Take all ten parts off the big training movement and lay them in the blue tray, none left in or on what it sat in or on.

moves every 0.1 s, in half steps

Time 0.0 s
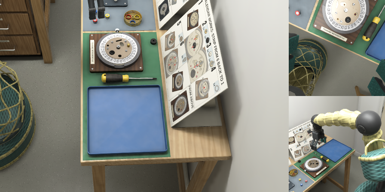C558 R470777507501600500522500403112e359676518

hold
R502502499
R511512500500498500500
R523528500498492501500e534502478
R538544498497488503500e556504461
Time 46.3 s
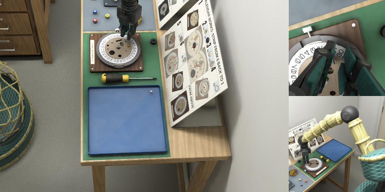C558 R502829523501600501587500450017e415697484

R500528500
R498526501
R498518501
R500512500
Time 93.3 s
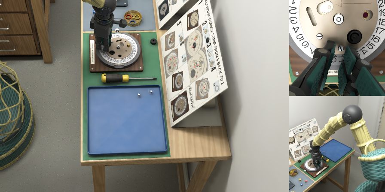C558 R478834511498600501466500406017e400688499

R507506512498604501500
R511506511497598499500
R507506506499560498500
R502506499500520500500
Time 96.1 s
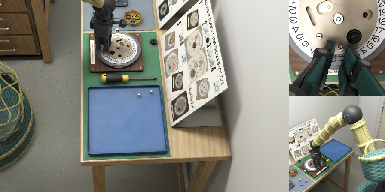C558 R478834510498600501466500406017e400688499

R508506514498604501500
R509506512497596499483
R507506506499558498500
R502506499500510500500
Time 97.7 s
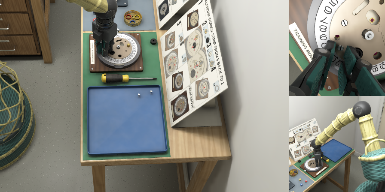C558 R479835505499600498581500441014e406692467

R497498508495534504500e501496530
R494494511494572507504
R494494513496592506500
R495496515497602503500
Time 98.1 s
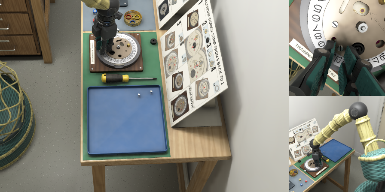C558 R478834507494600497545500411017e405690479

R497498514498604501500
R499500515500604500500
R501502515500604500500
R505504513500604500500
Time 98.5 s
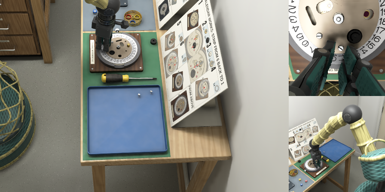C558 R478834510493600502466500406017e402689497

R509506513499604498500
R509506512497598499482
R506506504498558501500
R502506499501510502500
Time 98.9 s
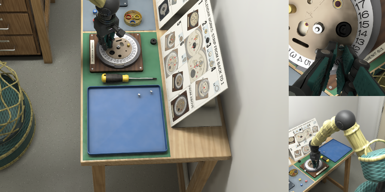C558 R480834513496600505417500445012e400690513

R498504494502458499500
R494504490502416499500
R493504488500396500500
R496504484501390502500
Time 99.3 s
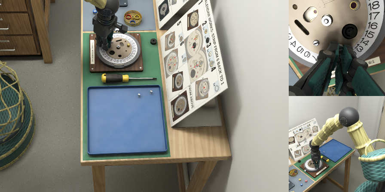C558 R478834511494600503444500417007e401689501

R499504485503392501500
R503504486503392501500
R505504485503390501500
R508504488503390501500
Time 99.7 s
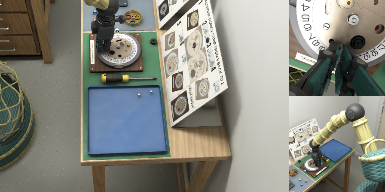C558 R478834507493600497531499405007e404690484

R511504489502392499500
R514504492502392499500
R515504494503390501500
R516504498503390501500
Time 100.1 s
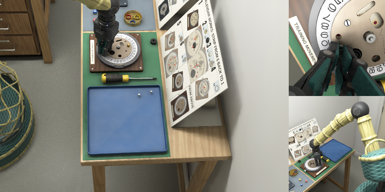C558 R480834505497600493590500457007e408693467

R515504501503392501500
R517504504502392499500e524540412
R516504507502390499500
R512504510503396501500
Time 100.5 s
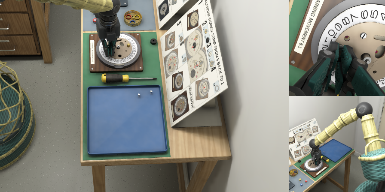C558 R483834505502600492597501526007e412701449

R508504510503424501500
R503504507502454499510
R500502506502476499506
hold
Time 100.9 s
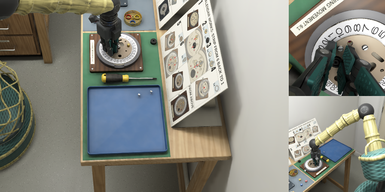C558 R485834506504600494573501569014e414706441

hold
hold
hold
hold
R497498497499536498500
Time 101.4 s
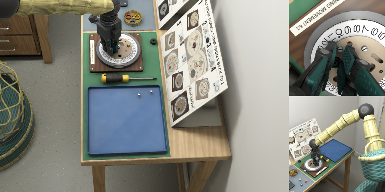C558 R485835506504600495572500569014e414706441

R492494495499576498503
R488494496497592499500
R487496499498596501500e484466564
R487498499500598500500
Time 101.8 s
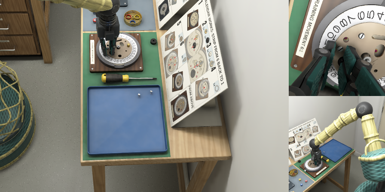C558 R482834505501600493599500510016e411698454

R487500501500596500500
R487498505498596501500
R488498509498596501500
R491500510498598501500
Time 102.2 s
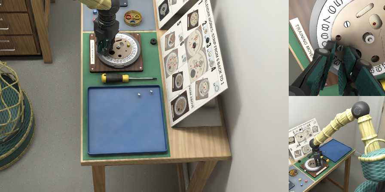C558 R479834506496600495580500440016e407692470

R491500510498598501500
R492498512498596501500
R494498513499596498500
R499500513499596498500e488494564
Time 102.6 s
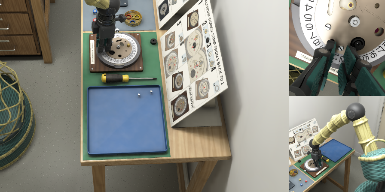C558 R478834508493600498526500403016e403689487

R501500515500596500500
R503502514500596500500
R505504513498596501500
R507506512498596501500
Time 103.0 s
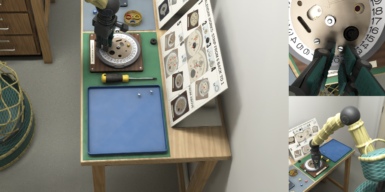C558 R479834511494600504445500416016e401689502

R508506510500590500483
R506504504500554500500
R501504497500508500500
R496504495500456500500
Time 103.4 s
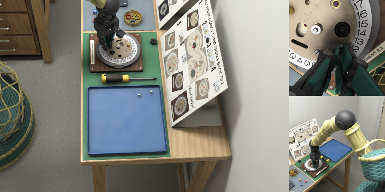C558 R479834513496600506416500445008e400690512

R492504490500416500500
R493502488502398499500
R494502485503392501500
R499502485501390502500
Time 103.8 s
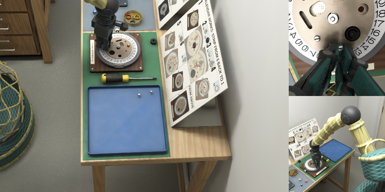C558 R478834511494600502461500408008e402689496

R501504485501390502500
R506504487503392501500
R508504486503392501500
R511504489503392501500
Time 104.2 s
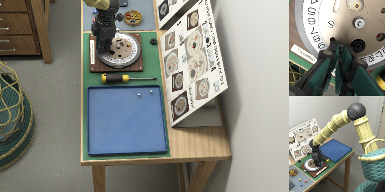C558 R478834507494600496549500413008e405690479

R512504491502392499500
R515504494502390499500
R516504496503390501500e522532408
R515504501503392501500e522538408
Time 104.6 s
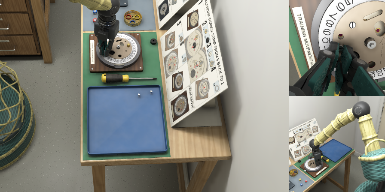C558 R481834505498600493597500476008e409695462

R517504504503392501500e523540414
R516504507502390499500e522544419
R512504510502396499500e520544424
R508504510502424499500
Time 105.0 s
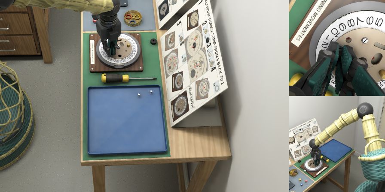C558 R484834505504600493585501553007e413703445

R503504507503454501510
R500502506502478499506
R499500503502498499500
R495498498500536500500
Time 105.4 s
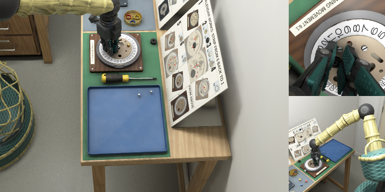C558 R485834506504600495574500568014e414706440

R492494495500572500503
R489494498497590499500
R487496499497596499500e483464567
R487500499500596500500e484470564
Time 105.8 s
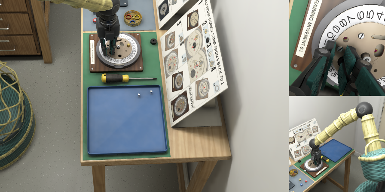C558 R482834505501600493599500510017e411698453

R487500501500596500500e483470568
R487498505498598501500
R487498509498598501500
R489498511498596501500
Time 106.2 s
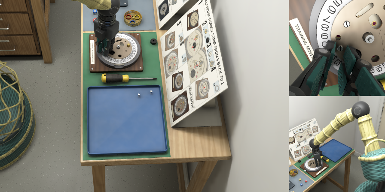C558 R479834506496600494579500439017e407692469

R491500510500596500500
R494500511500596500500
R496498512498596501500
R499498515498596501500
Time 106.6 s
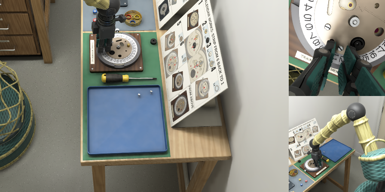C558 R478834508493600498526500403017e404689486

R499500515500596500500
R502504512500596500500
R504504511498596501500
R507504512498596501500e491506572
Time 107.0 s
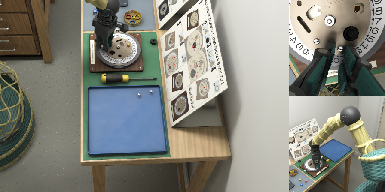C558 R479834511494600504445500416017e401689502

R509504512499590498483e493508565
R506504504499554498500e496506540
hold
hold
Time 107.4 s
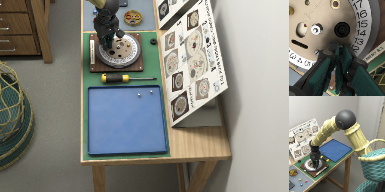C558 R480835513496600506415500447008e400690511

R496502495500454500500
R492502490500410500500
R493502488503396501500
R495502487503394501500
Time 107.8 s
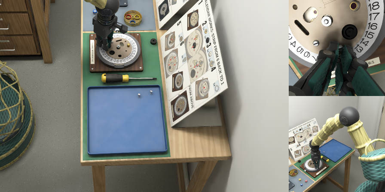C558 R478835511494600503453500412008e402689500

R499502485503392501500
R501502485503390501500
R505502485502390499500
R508502486502392499500
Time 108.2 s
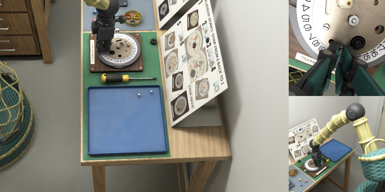C558 R478834508493600498522500402008e405690482

R511502489502392499500
R512502491502392499500
R515502494502392499500
R516502496501392502500e522532412
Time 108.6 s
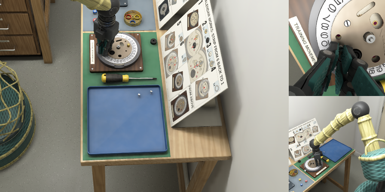C558 R480834505497600493590500457008e408693466

R515502501503392501500
R516502502503392501500
R516502507502390499500
R512502510504396499500
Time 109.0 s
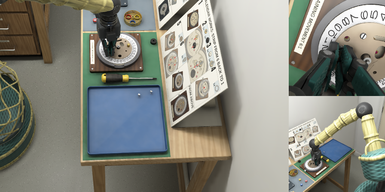C558 R484834505502600492593501536008e412701449

R508502510504424499500
R505502507502454499510
R502500506502476499506
R499498503502498499500
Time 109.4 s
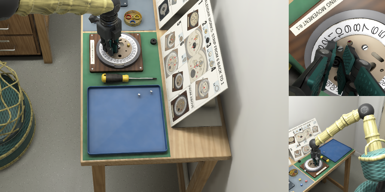C558 R485834506505600495573500569014e414706441

R495498498500536500500e494488517
R492494495500572500503
R488494496498590501500
R487496499498596501500
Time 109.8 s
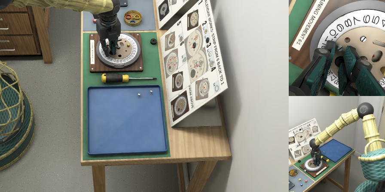C558 R484834505502600494593500538017e412701449

R487500501497598499500
R488500502497596499500e483470568
R485498506500596500500e486476563
R487498505500596500500e486476570
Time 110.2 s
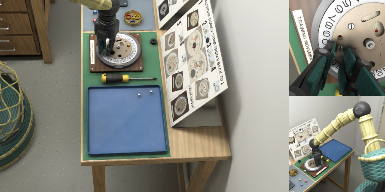C558 R480834505497600494590500456017e408694464

R490500508498598501500e488480573
R492500512498598501500
R492500514500596500500
R494498513500596500500
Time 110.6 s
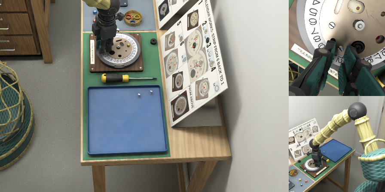C558 R478834508493600498535500406017e405690480

R499498513498596501500
R501500515498596501500
R503502514500596500500
R505504513500596500500
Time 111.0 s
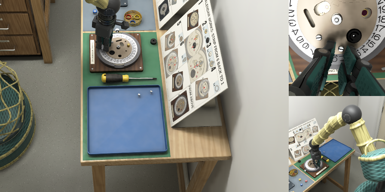C558 R478834511493600503461500408017e402689497

R506504510498596501500
R508504510497590499483
R505502507499554498500
R500502500500508500500
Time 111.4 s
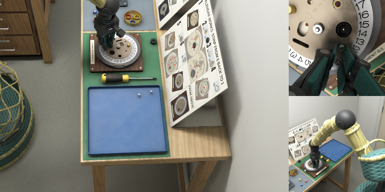C558 R479834513496600506415500447008e400690511

R498502494500456500500
R494502490500416500500
R495502487503398501500
R496502484503392501500
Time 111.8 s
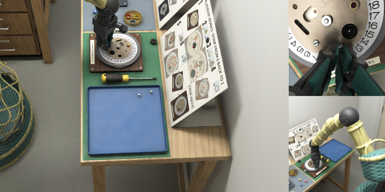C558 R478834511493600503452499412008e402689500

R499502485502392499500
R503502486502390499500
R506502487502390499500
R508502488503392501500e519514409
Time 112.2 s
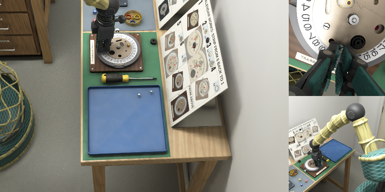C558 R478834507493600497531499405008e404689483

R511502489503392501500e521520409
R513502491502392499500e519522411
R515502494502392499500e518526414
R516502498503392501500e519530416
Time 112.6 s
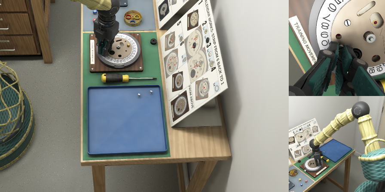C558 R480834505497600493590500457008e408694465

R516502502503392501500
R517502504504392499500
R514502508504392499500
R512502510504396500500
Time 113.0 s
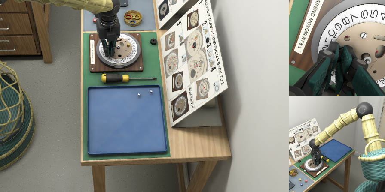C558 R483834504502600492597500526008e412701448

R508502510503422501500
R504502509502454499510
R500500506502478499506
hold
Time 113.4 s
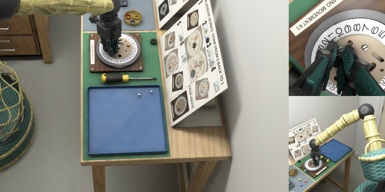C558 R485834506504600495573500569015e414706440

hold
R500498500
hold
hold
